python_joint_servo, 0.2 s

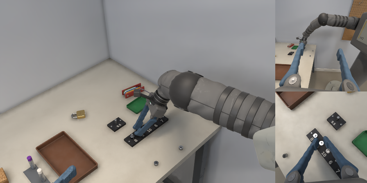R joints 95 -14 133 70 -56 -79 80, 682 -247 28, 29 45 -85, 84 -54 0, 17. L joints 19 28 7 116 -98 106 -83, 420 143 319, -3 -100 -7, -100 3 -8, 124. Camera 63 299 902, 58 -52 -63, -70 -72 -5
right.servo_j([1.661, -0.242, 2.318, 1.229, -0.972, -1.373, 1.403])
right.gripper.move(0.017)
left.servo_j([0.327, 0.482, 0.119, 2.032, -1.702, 1.849, -1.448])
left.gripper.move(0.124)

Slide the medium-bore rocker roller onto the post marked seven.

right.servo_j([1.660, -0.242, 2.318, 1.228, -0.971, -1.371, 1.401])
right.gripper.move(0.000)
